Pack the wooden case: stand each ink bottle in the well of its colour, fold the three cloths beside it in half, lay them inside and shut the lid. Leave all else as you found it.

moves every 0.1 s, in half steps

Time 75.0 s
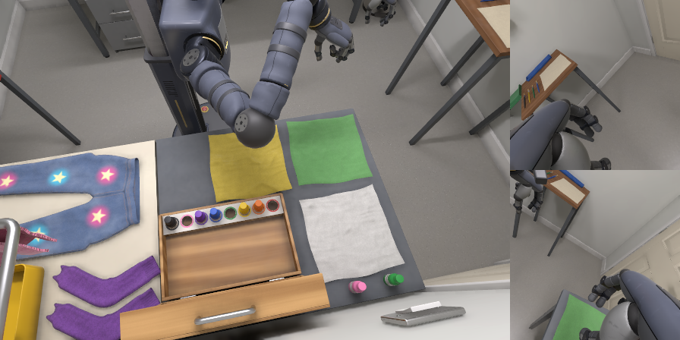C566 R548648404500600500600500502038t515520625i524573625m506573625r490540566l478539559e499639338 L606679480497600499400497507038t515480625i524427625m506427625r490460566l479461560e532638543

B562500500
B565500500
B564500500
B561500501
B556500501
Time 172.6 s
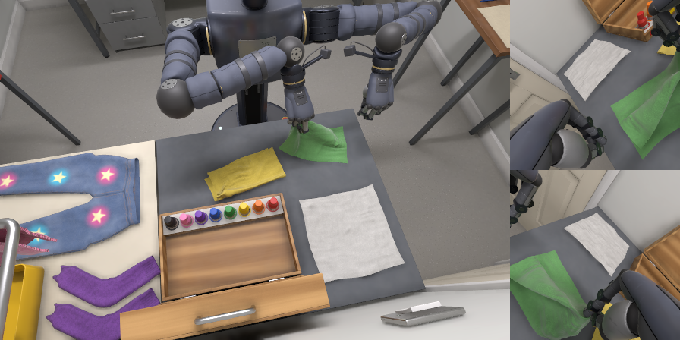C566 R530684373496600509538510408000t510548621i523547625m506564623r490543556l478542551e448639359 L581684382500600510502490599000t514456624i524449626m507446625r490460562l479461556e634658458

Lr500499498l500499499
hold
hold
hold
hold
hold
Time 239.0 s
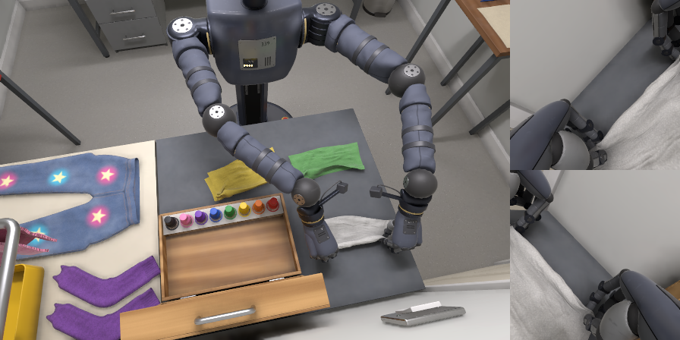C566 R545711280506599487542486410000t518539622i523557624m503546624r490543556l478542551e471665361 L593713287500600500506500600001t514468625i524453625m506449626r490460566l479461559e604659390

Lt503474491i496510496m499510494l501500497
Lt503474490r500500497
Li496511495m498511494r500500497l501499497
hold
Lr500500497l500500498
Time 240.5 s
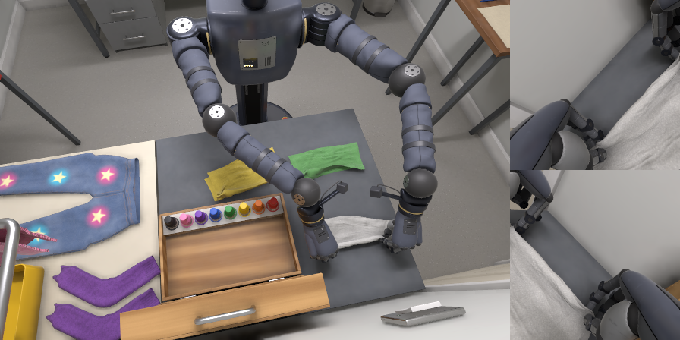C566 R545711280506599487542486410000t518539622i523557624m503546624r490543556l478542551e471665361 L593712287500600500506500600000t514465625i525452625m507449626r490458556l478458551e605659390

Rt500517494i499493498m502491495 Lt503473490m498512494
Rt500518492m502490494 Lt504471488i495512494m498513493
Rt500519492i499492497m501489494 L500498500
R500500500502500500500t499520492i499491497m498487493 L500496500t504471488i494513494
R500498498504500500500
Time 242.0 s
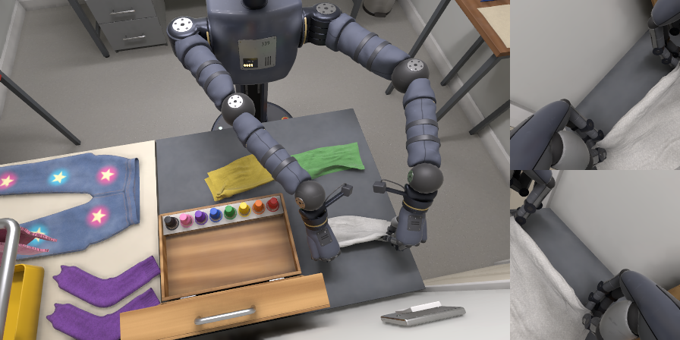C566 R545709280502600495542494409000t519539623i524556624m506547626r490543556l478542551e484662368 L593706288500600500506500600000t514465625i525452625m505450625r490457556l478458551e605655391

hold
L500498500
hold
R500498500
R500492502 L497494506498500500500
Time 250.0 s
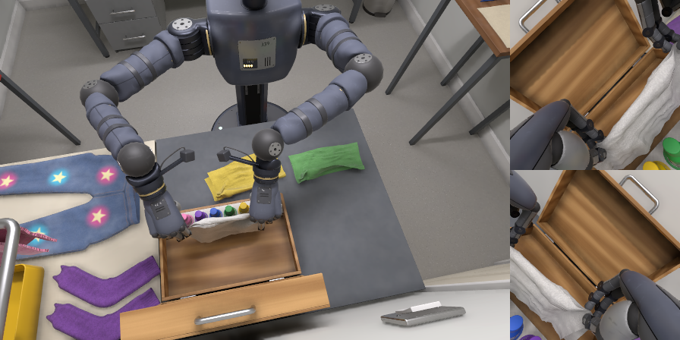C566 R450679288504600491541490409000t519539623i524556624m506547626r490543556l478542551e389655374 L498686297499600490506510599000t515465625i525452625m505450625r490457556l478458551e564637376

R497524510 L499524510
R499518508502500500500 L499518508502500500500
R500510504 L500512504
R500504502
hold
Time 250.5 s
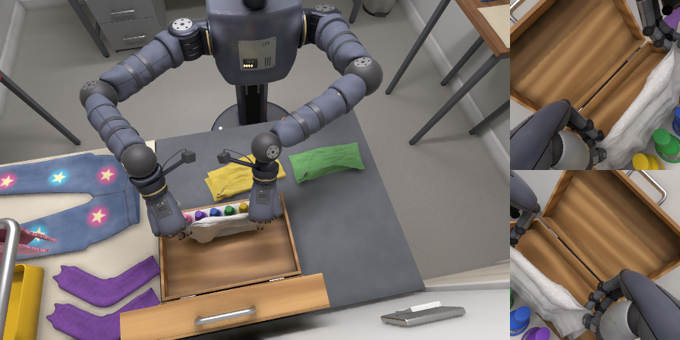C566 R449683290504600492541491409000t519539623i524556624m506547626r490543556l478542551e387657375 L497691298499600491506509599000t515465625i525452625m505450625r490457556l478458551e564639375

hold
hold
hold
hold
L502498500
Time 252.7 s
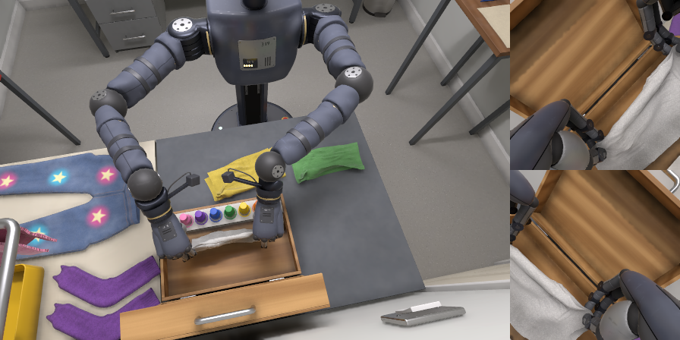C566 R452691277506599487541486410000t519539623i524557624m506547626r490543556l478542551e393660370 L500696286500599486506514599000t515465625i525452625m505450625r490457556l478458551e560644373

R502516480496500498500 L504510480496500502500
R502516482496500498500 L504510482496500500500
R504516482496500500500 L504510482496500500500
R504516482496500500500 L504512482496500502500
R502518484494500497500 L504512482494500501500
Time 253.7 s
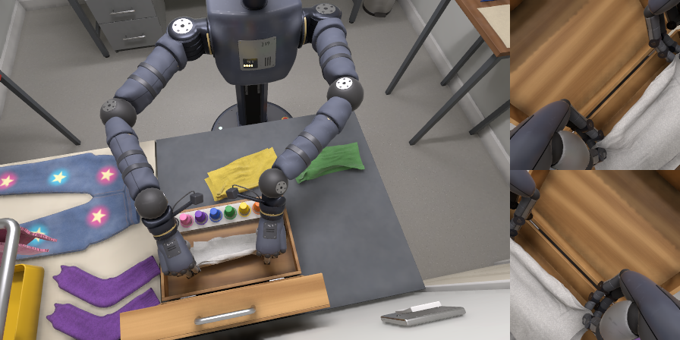C566 R453701267509598480541478411000t519539623i524556624m506547626r490543556l478542551e398666367 L502703276499598479506521598000t515465625i525452625m505450625r490457556l478458551e556652372

R501522488 L502514486496500502500
R503520488498500500500 L504514486496500500500
R503516490496500500500 L503512488496500500500e496520498
R501512494 L503508492e500522498
R500508496 L502506496e500518498
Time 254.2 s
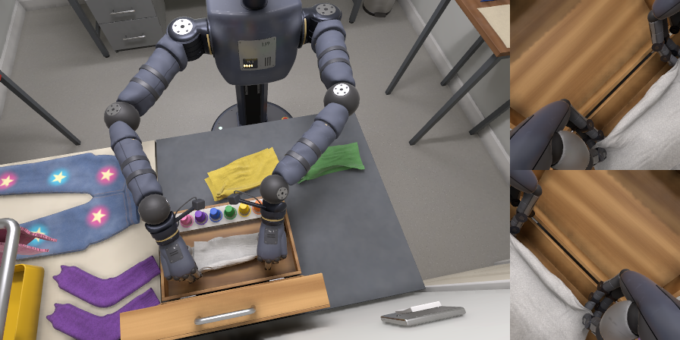C566 R454706264510597478540476412000t519539623i524557624m506547626r490543556l478542551e400669366 L502707273499597476506524597000t515465625i525452625m505450625r490457556l478458551e555657371

hold
L500500498
hold
hold
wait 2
R500500502t499520492i498491497m498488493 Lt503473489i495511495m500510494
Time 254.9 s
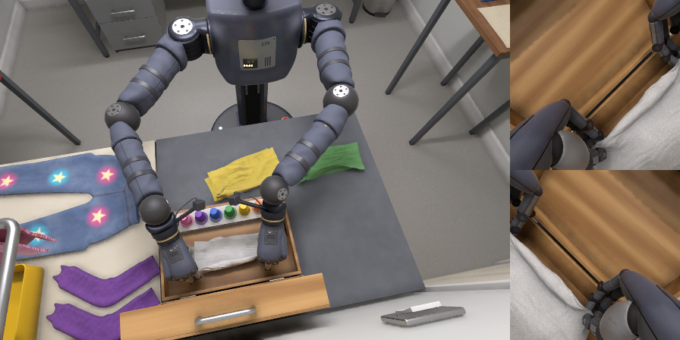C566 R454706264510597478540476412000t519539623i524557624m506547626r490543556l478542551e400669366 L502707273499597476506524597000t515465625i525452625m505450625r490457556l478458551e555658371

Rt498511496i498497499m499498496r500499503l500499501 L500500502t502484494i498501499m501502497r500501502l501501502e504508500
R500502504t496497500i499505500m500513500r500499504l501498505 L500502504t501499498i499490500m501491499r500502507l501502506e508514501
R500502504t496490501i500508501m500515500r500498508 L501502506t500507499i500485500m501486500r500502506l500502505e508510499
Rt496487501i500508500m500517500r500500505l500499503 L502500504t500510501i500485501m501486501l500501503
R500500504t498491501i500505501m500509500r500500504l500500502 Lt500509501i499490500r500500502l500500502
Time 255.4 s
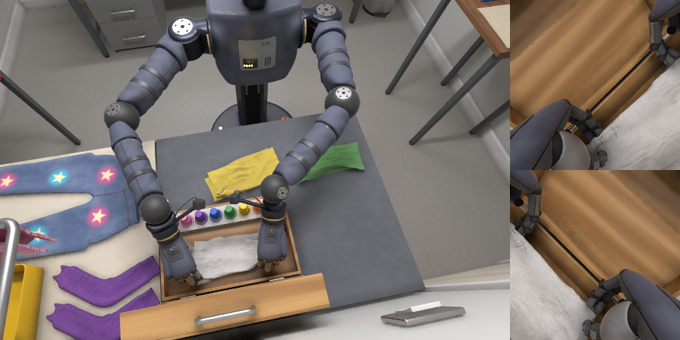C566 R454706265510597478540476412020t515530624i523565625m506564625r490541563l478540556e399669366 L502707274499597476506524597020t515470624i525436626m506435625r490459562l478461556e556660371

Ri500501500m500503500r500500502l500500502 L498498502t500503501i499496500m500497501r500500502
R500498502r500500502 L498498504i499500499l500500502
R500496502l500500502 L500496502m500501500r500500502l500500502
R500492500t501501500r500499501 L502492500
R500486498r500499501e502486496 L502486498l501500501
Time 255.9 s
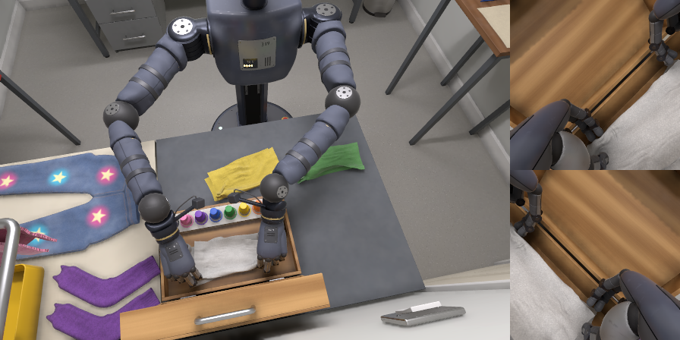C566 R454706265510597478540476412022t515528624i524565625m506565625r490541565l478540559e399669366 L502706274499597476506524597022t515472625i523435625m507434626r490459565l478461559e556659371

R503482494l501499501 L501482494r500501501
R503476490 L501478490e492502501
R503474490 L501474490e490506499
R501470492502500500500 L503472492
R500468498504500500500 L500468498504500500500
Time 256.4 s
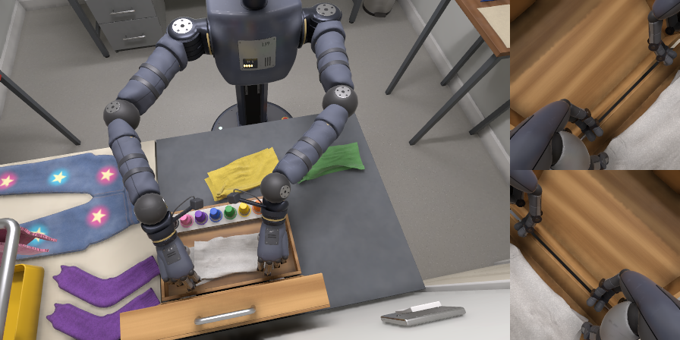C566 R454699263509597479540477411022t515528624i524565625m506565625r490540566l479539559e401665365 L503699272499597477506523597022t515472625i523435625m507434626r490460566l479461559e554659371

R499468508506500503500 L499468508506500501500
R498470514508500503500 L496470514508500499500
R498478518506500503500 L498478516508500499500
R496486516504500502500 L496486516
R497494510 L499494510502500500500
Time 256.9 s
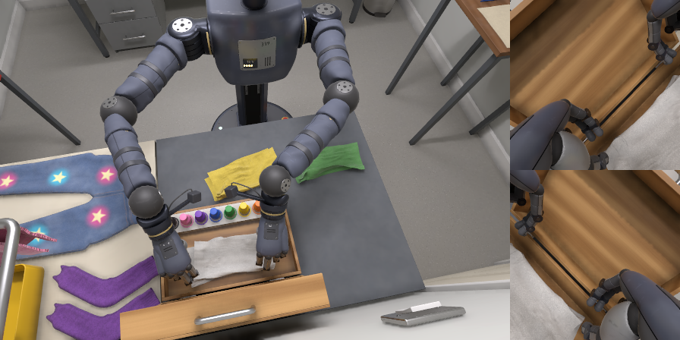C566 R453693267507598483541482411022t515529624i524565625m506565625r490540566l479539559e401662365 L502693275499598482506518598022t515472625i523435625m507434625r490460566l479461559e554655371

R500498504502500500500 L500498504
hold
hold
L504504502498502500500
L509510507494502499500
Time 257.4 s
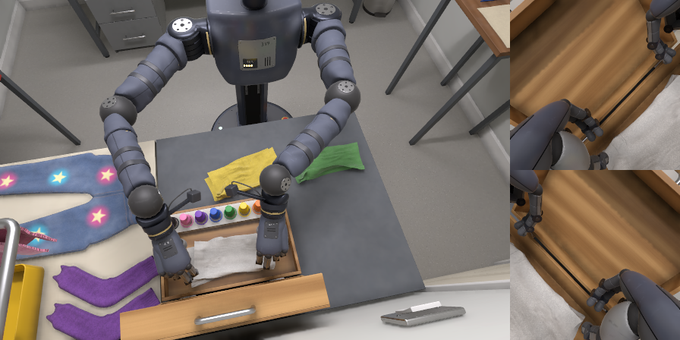C566 R453693267507598484541483410022t515529624i524565625m506565625r490540566l479539559e401661365 L502694276499598481506519598022t515472625i523435625m507434625r490460566l479461559e555655371

R502500500 L515518510492504501500
L515520512490506501500
L514522514490506501500
L514524514490506501500
L513524512492504501500
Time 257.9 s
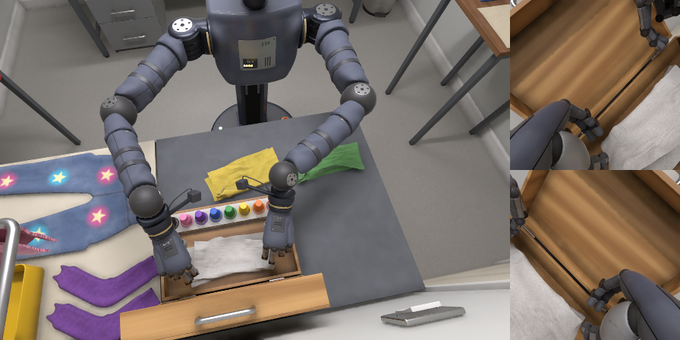C566 R453693267507598484541483410022t515529624i524565625m506565625r490540566l479539559e401661365 L506699278498596473511527596022t515472625i523435625m507434625r490460566l479461559e567658372

L511524509494504501500
L509526507496502502500
L507528505
L504524502498500500500e504508500
L502520502e504504500
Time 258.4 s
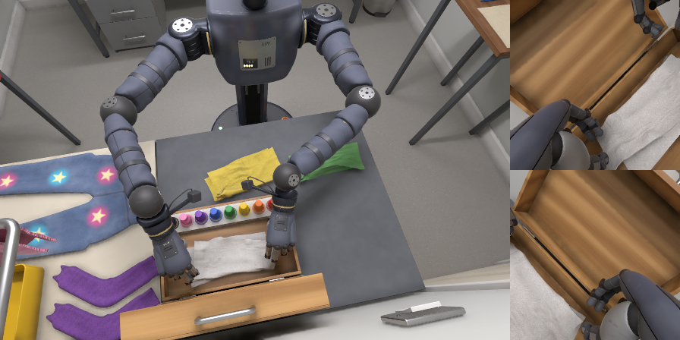C566 R453693267507598484541483410022t515529624i524565625m506565625r490540566l479539559e401662365 L508706280496595469512531594022t515472625i523435625m507434625r490460566l479461560e572662373

L502518500
L500516500
L500512500
L500508500
hold
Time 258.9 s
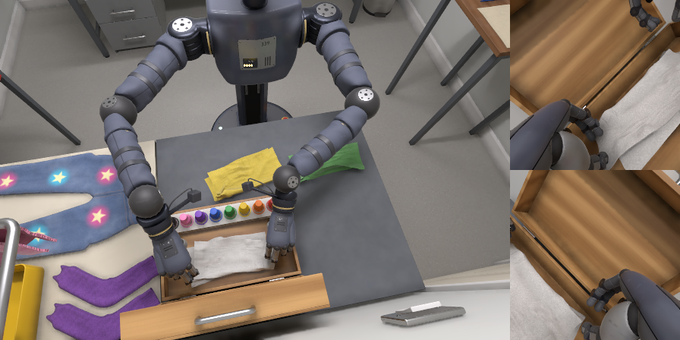C566 R453693267507598484541483410022t515529624i524565625m506565625r490540566l479539559e401661365 L508709280496595469512531594021t515471625i523435625m507434625r490460566l479461559e572664373

Lt500501500
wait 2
L498504504t500502500
L497504508
L495502511
L494502513
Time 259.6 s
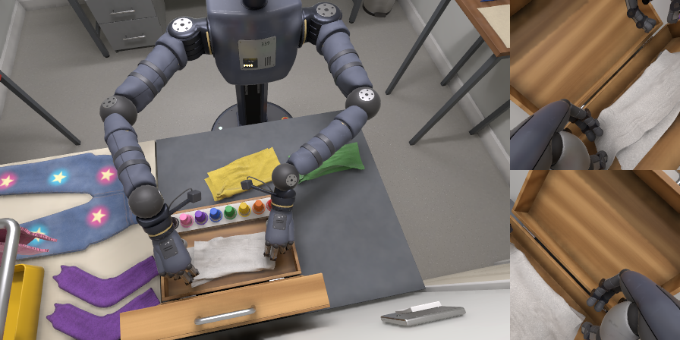C566 R453693267507598484541483410022t515529624i524565625m506565625r490540566l479539559e401661365 L507710282496595469512531594020t515470624i523435625m507434625r490460566l479461559e572664373

L492502515t501504501
L492502517
L492502517t501505501
L492502517
L492502515
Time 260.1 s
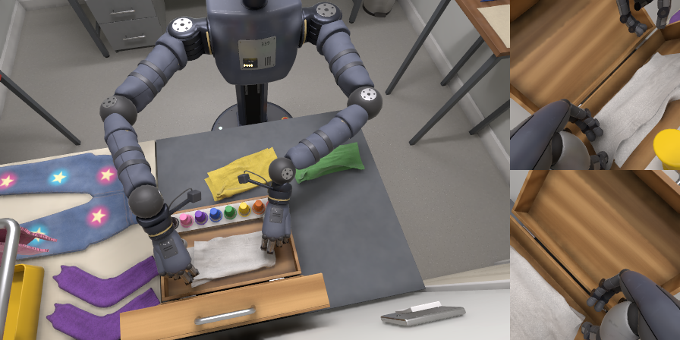C566 R453693267507598484541483410022t515529624i524565625m506565625r490540566l479539559e401661365 L505709286496595469512531594021t515471624i523435625m507434625r490460566l479461559e574664374

L493502511
L495504507t500504501
L495504505
hold
hold
hold
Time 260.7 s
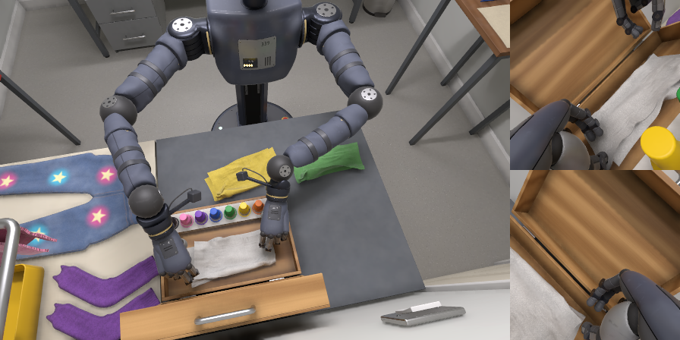C566 R453693267507598484541482410022t515529624i524565625m506565625r490540566l479539559e401661365 L504709288496595469512531594021t515471624i523435625m507434625r490460566l479461559e574664374

R499496506t500491500i500509500m500509500 L500496500t501515501i500491501m500492500
R501490512t500489500i500511500m500511500 L500486500502500500500t501519500i500489501m500490500e500486498
R502482520 L500472498504498500500t501519499i500491500e496476500
R503474529502500500500 L500458498504498500500t500508499e496474500
R510468537504500502500 L504446500506498499500t499497500e494466499
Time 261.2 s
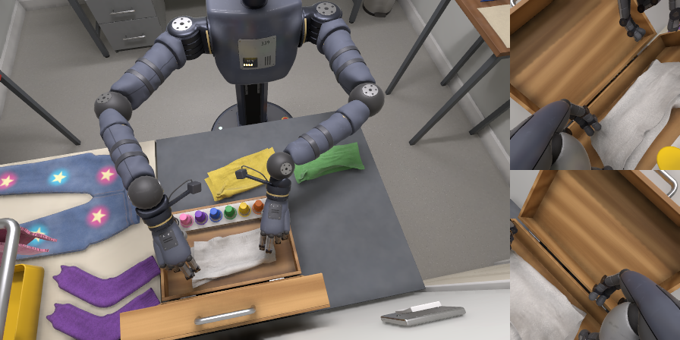C566 R454688272507599485541483410043t515518624i524576625m506576625r490540566l479539559e398659367 L504703287497596472511528595050t516490624i523424625m507424626r490460566l479461560e573660374

R517466540504500502500 L508440503510496499500t499493500
R529468542504500502500 L511436505512496499500
R537472543504500500500 L517436510510496499500
R545486542504500500500 L526444517510496499500t500498500
R552492540504500502500e506484499 L536458522510498499500
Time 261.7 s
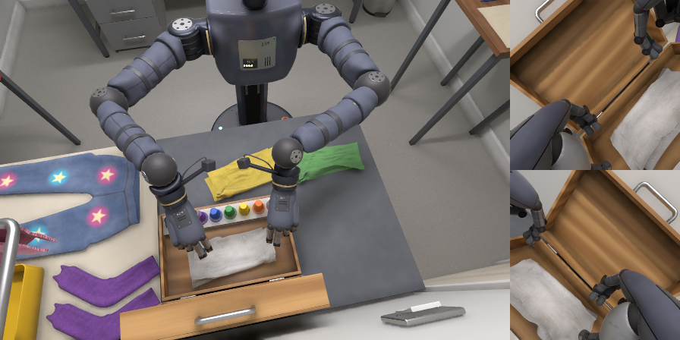C566 R463682284506599488541487410043t515518624i524576625m506576625r490540566l479539559e396656368 L509687291498598482508518598044t515483624i523424625m507424626r490460566l479461559e574651375

R558496539 L543474529506498499500
R558498539502502500500 L554486535504498498500e554482523
R558498539504502500500 L558492537504500500500
R556496539 L558494539506500501500
R556498539 L558496541506498499500
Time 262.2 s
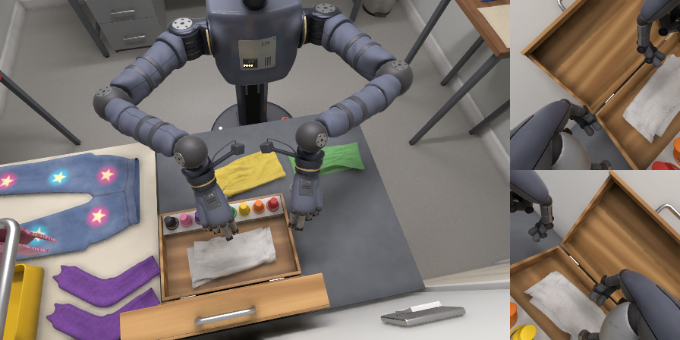C566 R479681294504599490540489409043t515518624i524576625m506576625r490540566l479539559e401653366 L524684301499599486507514599043t515483624i523424625m507424626r490460566l479461560e588647381

R556498539502500500500 L560496539504498498500
R556496539504500500500 L560496539
R556496539504500502500 L560496539504500500500
R556496539e532484488 L558496539506500501500e550496540
R556498539502500500500e536482488 L558496541506498499500
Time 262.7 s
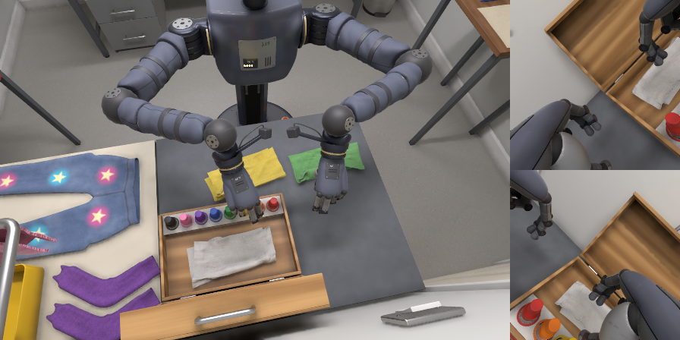C566 R494680305503600492540491409043t515518624i524576625m506576625r490540566l479539559e408650362 L540683311499599489506511599043t515483624i523424625m507424626r490460566l479461560e603647391

R554498539 L558494541504498498500
R556498541502500500500 L558494539504500500500
R558496539504500502500 L560496539504500500500
R558498539 L560498539504498498500
R554502541502500500500 L558498541504498498500
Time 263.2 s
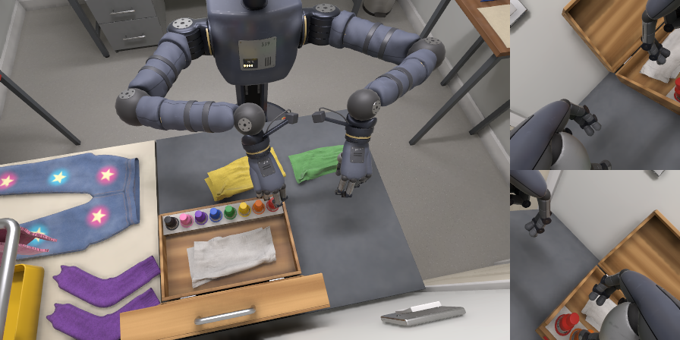C566 R509680316502600494540494409043t515518624i524576625m506576625r490540566l479539559e419648359 L556682323500600492504508600043t515483624i523424625m507424626r490460566l479461560e616648403

R549506542502500500500 L556500541506500501500
R549512542504500500500e541490493 L553504543504500500500e536506555
R547516544504500502500 L553512545504500500500e534506556
R545520546504500502500 L551518544504500498500
R545522544 L549522546504500498500
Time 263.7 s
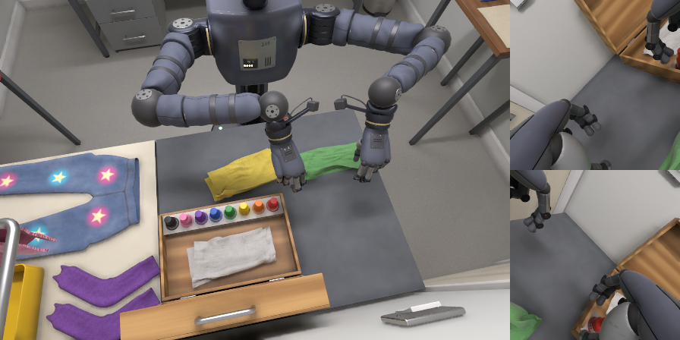C566 R522684328501600497540497408043t515518624i524576625m506576625r490540566l479539559e430646357 L571685335500600496505504600043t515483624i523424625m507424626r490460566l479461560e625651418

R543524543504500500500 L545524546504500500500
R541524543 L543524543504500500500
R536526537502500500500 L540524539504500498500
R529528530502500502500 L534526534504500498500
R518530520 L525528527
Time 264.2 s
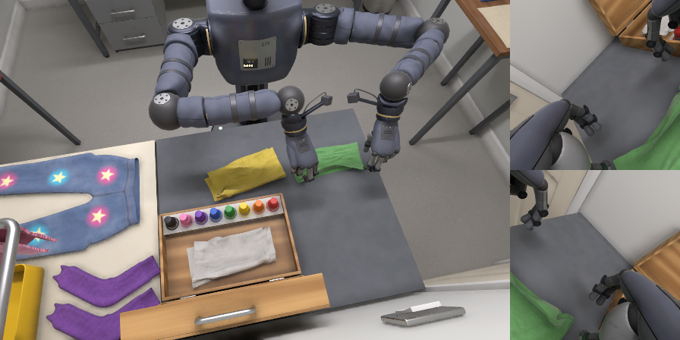C566 R531691337500600499540499408043t515518624i524576625m506576625r490540566l479539559e440648356 L581691345500600499504501600043t515483624i523424625m507424626r490460566l479461560e631656432

R510532513 L516530520502500500500
R505532511e504510498 L507530511
R501528506 L501528506
R500520502 L502522504
R500512502 L502512502
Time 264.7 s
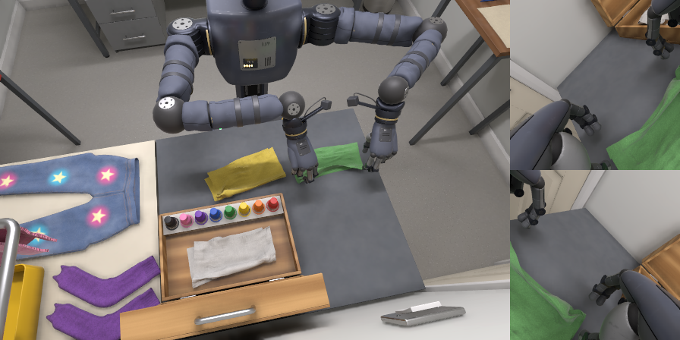C566 R533699339500600500540500408043t515518624i524576625m506576625r490540566l479539559e442651356 L583699348500600500504500600043t515483624i523424625m507424626r490460566l479461560e632659437

L500504500
R500502500
hold
hold
R501504494 L498506498
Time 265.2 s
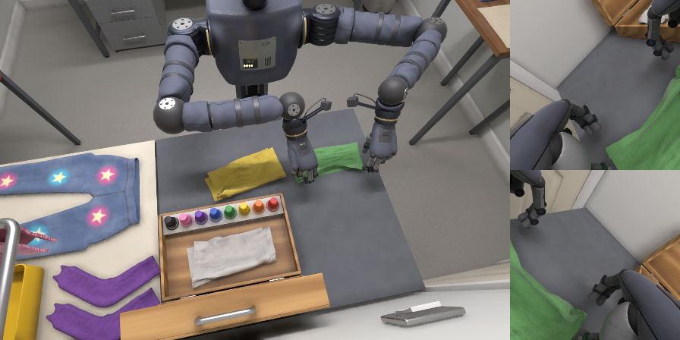C566 R533699339500600500540500408043t515518624i524576625m506576625r490540566l479539559e442652356 L583699348500600500504500600043t515483624i523424625m507424626r490460566l479461559e632659437

R504512486 L497514496
R506522483 L495522493
R506528483 L495528493
R504532486 L497532494
R501534492 L498534498
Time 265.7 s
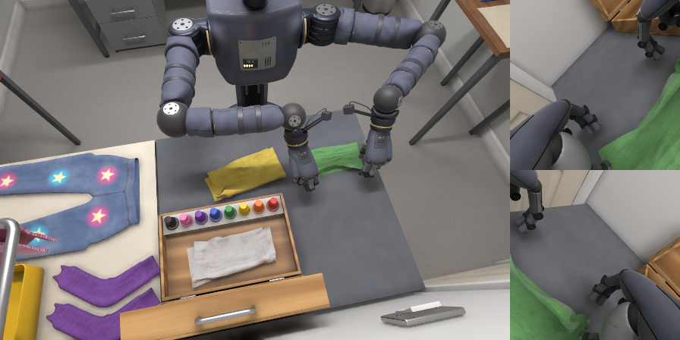C566 R534706335500600500540500408043t515518624i524576625m506576625r490540566l479539559e443656355 L582706346500600500504500600043t515483624i523424625m507424626r490460566l479461560e632660435

R500532496 L498530500
R500528498 L498528500
R500522500 L500522500e500498502
R498514500 L500516500
R498510500 L500508500
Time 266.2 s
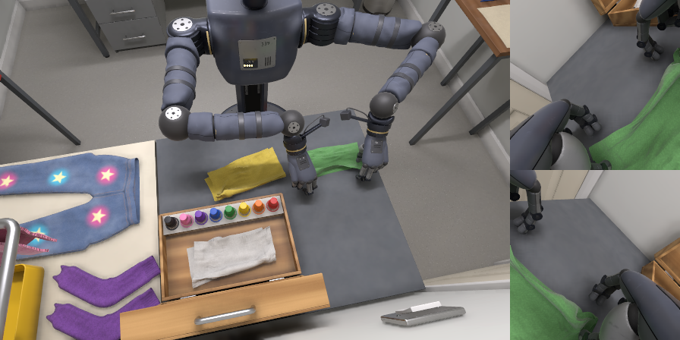C566 R534712335500600500540500408043t515518624i524576625m506576625r490540566l479539559e443660355 L582712346500600500504500600043t515483624i523424625m507424626r490460566l479461559e632661435

R500506500 L500506500
R500502500 L500502500
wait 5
L498502500t500500501
hold
hold
Lt501501500
Rt500499501
Rt500505500i500495500m500495500 Lt501494500i500505500m500506500
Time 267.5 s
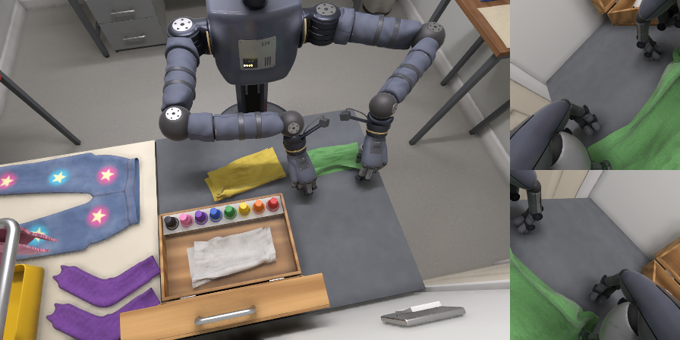C566 R534713335500600500540500408043t515518624i524576625m506576625r490540566l479539559e443660355 L582713346500600500504500600043t514482625i523424625m507424626r490460566l479461560e632661435

R500500502t500506500 L500502502
R500500504m500495500 L500500504m500506500
Rt500505500i500496500m500495500 Lt501494499i500504500m500506499
R500500502t500504500i500496500m500495500 L500502502t500494499i500504500m500506499
R500500504t500504500i500496500m500495500 L500502504t500494500i500504500m500505500
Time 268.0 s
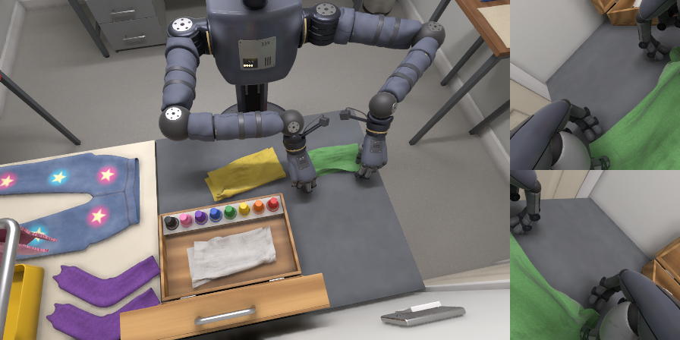C566 R534713336500600500540500408030t515524625i524569625m506568625r490540566l479539559e443660355 L582713347500600500504500600028t515476624i523431625m507434625r490460566l479461560e632661436

Rt500505500i500496500m500495500 L500500504t500496500i500504500m500504500
R500502502t500505500i500496500m500495500 L500500504t500496500i500504500m500504500
R500502504t500505500i500496500m500495500 Lt500494500i500504500m500505500
Rt500505500i500496500m500495500e500494500 L498502502i500504500m500504500
R500500502t500505500i500495500m500494500 L498502502t500495500i500504500m500505500
